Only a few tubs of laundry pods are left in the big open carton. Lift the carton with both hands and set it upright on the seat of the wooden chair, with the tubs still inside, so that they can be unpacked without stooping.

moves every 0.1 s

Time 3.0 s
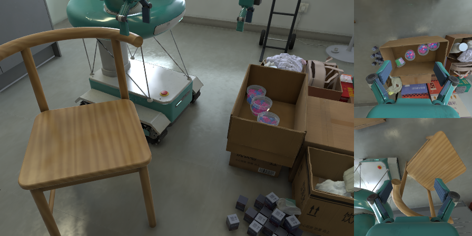C539 R470572446500600500452500412096e433475494 L565598519500600500548500588096e538503574

R500499500500500500462 L500499500500500500462
R502499500 L500499501500499500500
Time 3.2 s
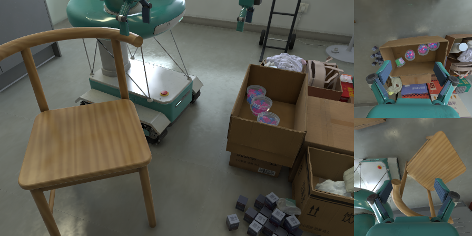C539 R470572445500600500452500412095e433475494 L565598519500600500548500588095e538503574

R505500500500500499500 L500498502499498501500
R512501501 L502498503499496503500
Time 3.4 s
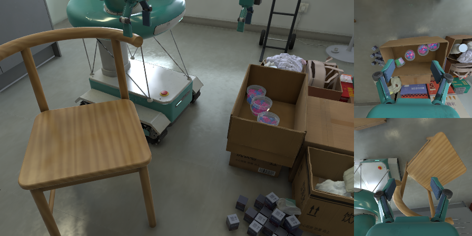C539 R471572445500600500452500412082e433475493 L565598519499600500547501588084e538503575

R519502501499499498500 L503498505499493504500
R526503500498499497500 L504498508498490506500
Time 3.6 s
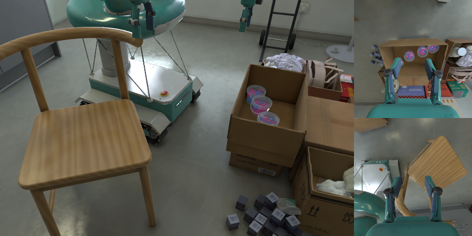C539 R477573446502600499453500412058e435476492 L566598520495600498540503591058e539503576

R531504500498499496500 L505497510497488507500
R536505500498499496500 L506497511497487508500
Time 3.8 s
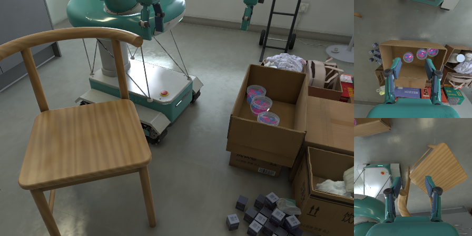C539 R484574446505600498454500411058e438477490 L567598523490599495531508595058e541503579

R538506500498499496500 L506497511497486509500
R538505500498499496500 L507497511497486509500
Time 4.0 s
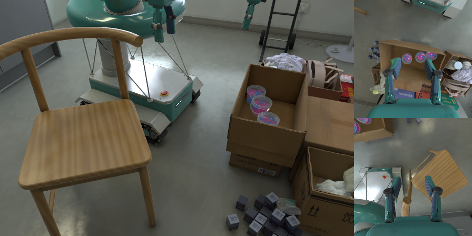C539 R493576446508600496454500411058e442478488 L569597525483598491520512597058e544503582

R537505500498499496500 L507497512497486508500
R538505500498498495500 L506497512497486508500
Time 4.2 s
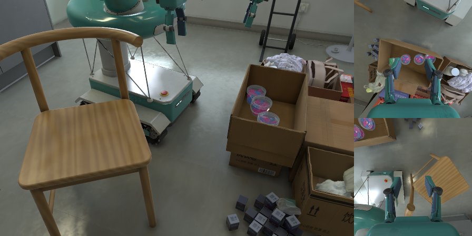C539 R501577446510599495455500411058e446480486 L570597528479597487508515599058e546503585

R538505500498498495500 L506497511496486509500
R538505500498499496500 L506497511497486509500
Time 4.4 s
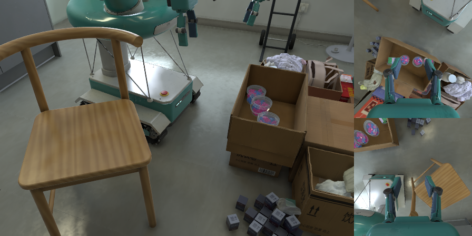C539 R508578446513599494456500410058e451482484 L571596529475595483500517598058e548504588

R538505500498499496500 L506497511497486508500
R538505500498499495500 L506497511497486508500
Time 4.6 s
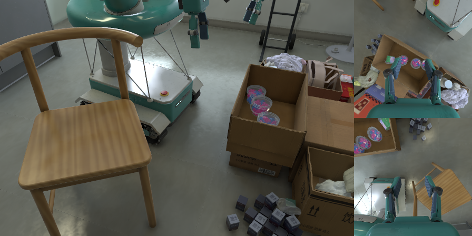C539 R519580446516598492457500410058e456484483 L573596532470593477485520597058e550504592

R539505500498499495500 L507497511497486509500
R538505500498499496500 L507497511497486509500
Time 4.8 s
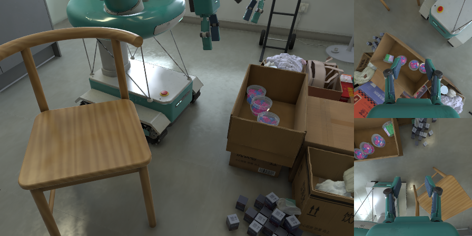C539 R525581446519598492457500409058e461487482 L574596534468591473476520595058e551504595

R538506500498499496500 L507497511497486509500
R538505500498499495500 L506497512497486508500
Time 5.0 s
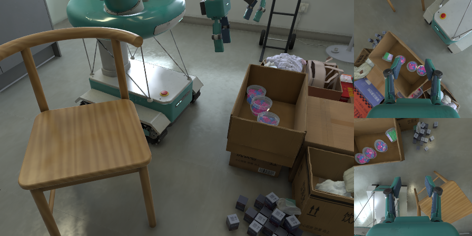C539 R536583446522597490458500409058e466490481 L576595537464587465462520590058e553505598

R538505500498499495500 L506497511496486508500
R538505501498498495500 L506496511496486509500
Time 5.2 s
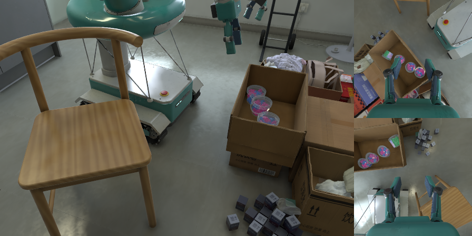C539 R544585446526596489459501409058e471493481 L578595540463583459451520585058e554505602

R538505501498498496500 L507497511497486509500
R538505500498499496500 L507497511497486508500
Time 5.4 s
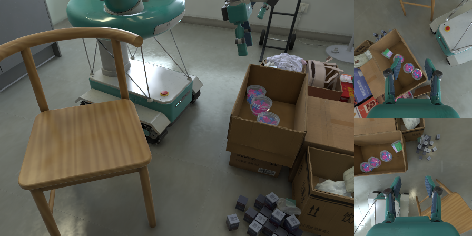C539 R551586446528595489460501408058e477497481 L579595542462581454443519580058e555506605

R538505500498499495500 L506497511497486508500
R538505500498499495500 L506497512497486509500
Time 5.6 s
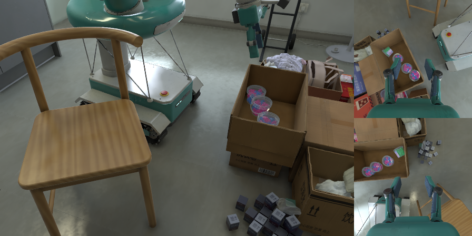C539 R561587446532594487461501408058e482501481 L581594545463576447431516571058e556506609

R538505500498499496500 L507497511497486509500
R538505500498499496500 L507497511497486508500
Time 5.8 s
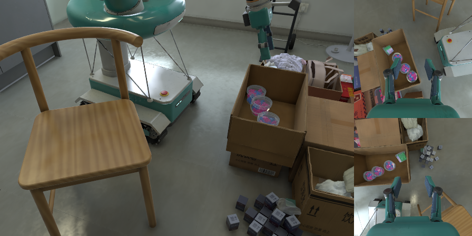C539 R568589446533593487462500408058e488506481 L582594546463573443425513565058e557506612

R538505500498499495500 L507497511497486508500
R537504500498499495500 L507496511497486508500
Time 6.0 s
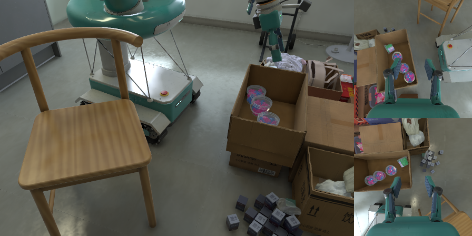C539 R579590446537592485463500407058e493512483 L584593549466569436416509554058e557506615

R536504500498499496500 L507496511497487508500
R532504500498499496500 L506497510497488508500
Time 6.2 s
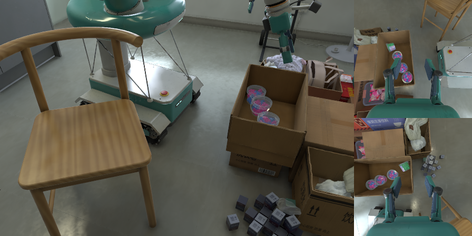C539 R586592446540591485463500407058e499519484 L586593552469565431411505545058e557506619

R527503500498499496500 L505498508497490506500
R520501500499499497500 L503498506498493504500
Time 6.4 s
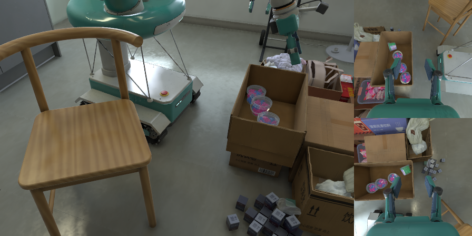C539 R592592446542589484464500407058e503526486 L587593553471563428408502538058e557507621

R513500500499499498500 L501498504499496503500
R506500500 L501498502
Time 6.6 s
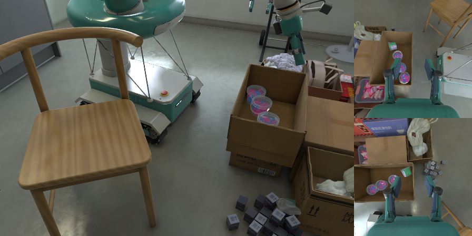C539 R594593446543589484465500406058e505531487 L587592554472562427407500536058e557507622

L500498501500499500500
R500498500
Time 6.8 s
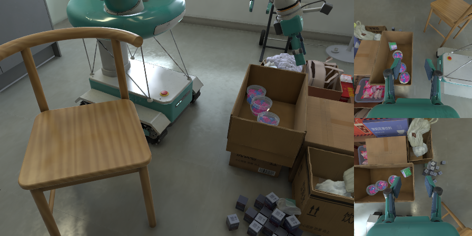C539 R594593446543589484465500406058e505531487 L587592554472562426406500535058e557507622

hold
hold
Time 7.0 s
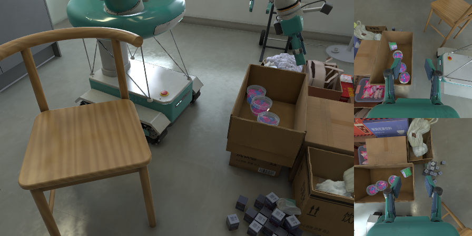C539 R594593446543589484465500406058e506531487 L587592554472562426406500535058e557507622

hold
hold
